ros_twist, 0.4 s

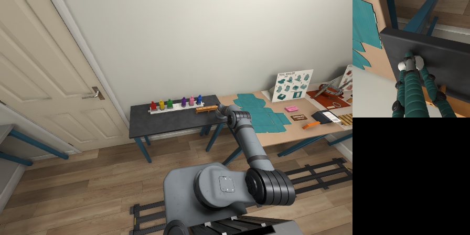R 619 -363 30, 42 -40 -81, -59 56 -58, 36. Base. Head -9 52. Camera 14 157 882, 61 -10 -79, -16 -99 0

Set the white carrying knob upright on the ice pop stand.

twist: {linear: {x: 0.002, y: 0.003, z: 0.120}, angular: {x: 0.11, y: -0.05, z: -0.11}}
gripper: {position: 0.026}
cmd_vel: {linear: {x: 0.000, y: 0.000}, angular: {z: 0.000}}
head: {pan: 0.00, tilt: 0.00}
